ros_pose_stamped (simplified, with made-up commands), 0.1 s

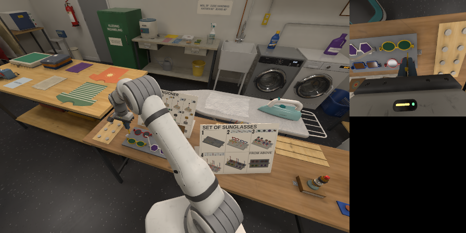R 633 298 987, -1 0 -100, 53 85 -1, 3. Base. Head -13 44. Camera 4 132 1636, 70 -16 -69, -22 -97 0
pose: {position: {x: 0.6334, y: 0.2978, z: 0.9869}, orientation: {x: -0.274, y: -0.962, z: 0.001, w: 0.005}}
gripper: {position: 0.0030}
base: {forward: 0.0000, left: 0.0000, turn_left: 0.000}
head: {pan: -0.226, tilt: 0.767}

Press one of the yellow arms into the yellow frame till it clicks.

pose: {position: {x: 0.6367, y: 0.3189, z: 0.9762}, orientation: {x: -0.270, y: -0.963, z: -0.002, w: 0.003}}
gripper: {position: 0.0000}
base: {forward: 0.0001, left: 0.0000, turn_left: 0.000}
